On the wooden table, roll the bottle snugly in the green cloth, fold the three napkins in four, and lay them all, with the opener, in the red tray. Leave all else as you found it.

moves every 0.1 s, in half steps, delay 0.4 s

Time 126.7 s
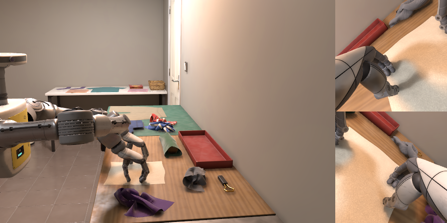C512 R465638559500600500599500512034t514524634i525575635m506575635r489575631e430559473 L461638607500600500400500496033t515474634i525425635m507426635r489424631e396602686

R500504500t501506500i500494500m500494500r500495500 Lt501496500i500504500m500505500r500504500
Rt501507500i500494500m500494500r500495500 Lt501496500i500505500m500505500r500504500
Rt501508499i500494499m500494499r500495500 L498502500t501495500i500505500m500505500r500504500
R499504498t501508499i500494499m500494499r499495500 Lt501495500i500506500m500505500r500504500
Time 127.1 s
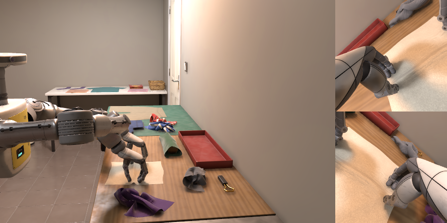C512 R464638559500600500599500512022t515529635i525568636m507568636r489569631e430559473 L461638607500600500400500496025t515471634i525429635m507432635r489430631e396602686

Rt501507500i500495500m500494500r499495500 L498504500t501495500i500506500m500505500r500504500
Rt501506500m500495500r500495500 Lt501495500i499507499m500505500r500504500
Rt501507499i500496500m500494499r500495500 Lt501494500i499508499m500505500r500504500
Rt501508499i500495499m500494499r500495500 L500504500t501494500i499507499m500505500r500504500
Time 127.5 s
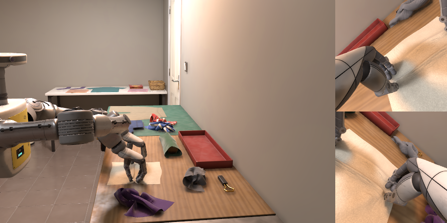C512 R465638559500600500599500512009t516535635i525560635m507561636r489562631e430559473 L461638607500600500400500496016t515468634i525433636m507438635r489435631e396602686

Rt501504499m500497499r500495500 Lt501494500i500506500m500505500r500505500
Rt502516495i498493497m499495497 Lt501494500i500506500m500504500r500505500
Rt503528489i497487494m499491495 Lt501493500i500506499r500505500
R500502500t505536484i496484492m499489494 Lt501493500r500505500
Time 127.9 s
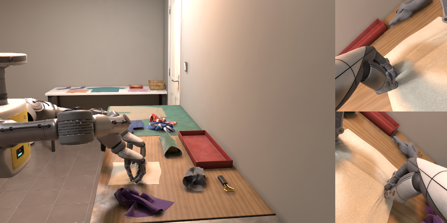C512 R464638559500600500599500512001t517539635i525556636m507556636r488556631e430559473 L461638607500600500400500496004t516463635i525440636m507445635r489440631e396602686

Rt504535484i496485493 Lt501495499i499502499
R499504498t504534484 Lt502484494i498508497m499504497
Rt504533484 L498504500t503473488i496514494m499508495
R499506498t504532485 Lt504467484i495518492m499510495
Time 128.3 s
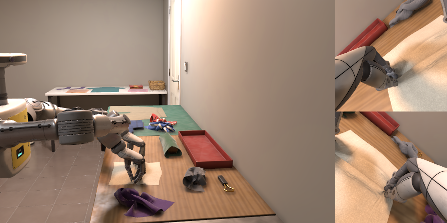C512 R464638559500600500599500512000t517541635i525552634m507556636r489552631e430559473 L461638607500600500400500496000t517459636i525446636m507448636r489446631e396602685

Rt504532485 Lt504469485m499509495
R499504498t504532485 L500502500t504469485
Rt504532485 L500504500t504469485
Rt504532485 Lt504470485
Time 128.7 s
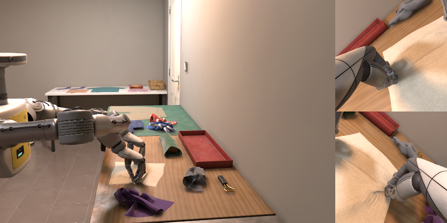C512 R465637559500600500599500512000t517543635i523552635m507556636r489552631e430558473 L461638607500600500400500496000t518454634i523446636m507450635r489449631e396602685

Rt504532485 Lt503471485
Rt504532485 Lt503471485
Rt504532485 Lt503471485
Rt504532485 Lt503471485
Rt504532485 Lt503471485
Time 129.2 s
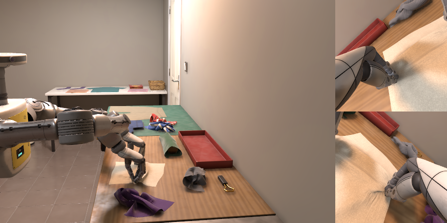C512 R465637559500600500599500512000t517543635i523553635m507555635r489552631e430558473 L461638607500600500400500496000t518452634i526447635m505454633r489449631e396602686

Rt504532485 L498504500t503471486
Rt504532485 Lt503471486
Rt504532485 Lt503471486
Rt504532485 Lt503472485
Rt504532485 Lt503472485
Rt504532485 Lt503472486
Rt504532485 Lt503472486
Rt504532485 Lt503472486
Rt504532485 Lt503472486
Rt504532485 Lt503472486
Rt504532485 Lt503472486
Rt504532485 Lt503472486
Rt504532485 L500496500t502477489i495514494m500501499r500497501
Rt504532485 L500488498500502500500t498499498i498497500m501484504r499488501
Rt504532485 L502484499t496521501i501478501m500469504r499470501
Rt504532485 L502482499500502500500t495531501i499471499m501462504r500469500
Rt504532485 L502486499500502500500t495529501m501477500
Rt504532485 L502492499500504500500i499486499m501489498r500491499
Rt504532485 L505496497
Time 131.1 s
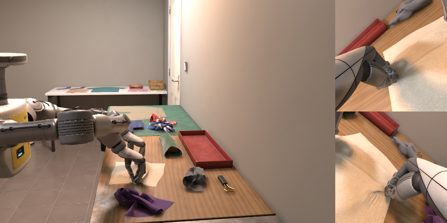C512 R465637559500600500599500512000t517543635i523553635m507555635r489552631e430558473 L461637607500600500400500497000t518452633i526444636m505450633r489444632e397602686

Rt504532485 L505498497500504500500
Rt504532485 L507498496500504500500
Rt504532485 L507498496500504500500
Rt504532485 L507498496500504500500
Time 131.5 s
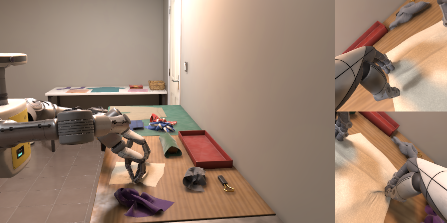C512 R465637559500600500599500512000t517543635i523553635m507555635r489552631e430558473 L462634607500600500400500499052t513483634i525415635m506415636r489414632e397600686

Rt504532485 L507498496500504500500
Rt504532485 L507498496500504500500
Rt504532485 L507498498
Rt504532485 L505498497500502500500
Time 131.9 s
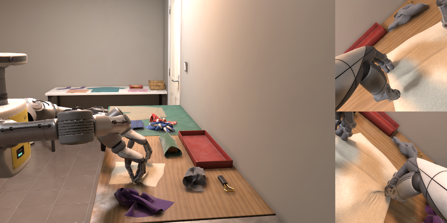C512 R465637559500600500599500512000t517543635i523553635m507555635r489552631e430558473 L464634606500600500400500502056t513485634i525413635m507413635r488413632e398600685

Rt504532485 L503498497
Rt504532485 L503500497
Rt504532485 L503504497
Rt504532485 L502506499
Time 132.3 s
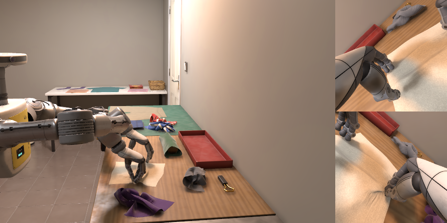C512 R465637559500600500599500512000t517543635i523553635m507555635r489552631e430558473 L466634606500600500400499504056t513485634i525413635m507413635r488413632e398599684

Rt504532485 L500510498
Rt504532485 L500512498
Rt504532485 L500510498
Rt504532485 L500508500
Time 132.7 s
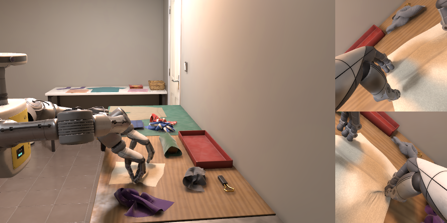C512 R465637559500600500599500512000t517543635i523553635m507555635r489552631e430558473 L467634605499600500400499505056t513485634i525413635m507413635r488413632e399599684

Rt504532485 L500506500
Rt504532485 L498504500
Rt504532485
Rt504532485
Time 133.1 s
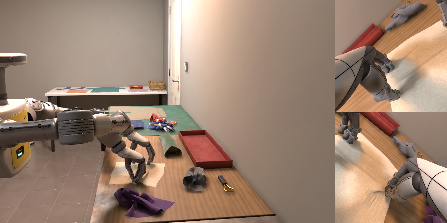C512 R465637559500600500599500512000t517543635i523553635m507555635r489552631e430558473 L467637605499600500400499505056t513485634i525413635m507413635r488413632e399601683

Rt504532485
Rt504532485
Rt504532485 L498502500i499501500m500500501
Rt504532485 L498504500
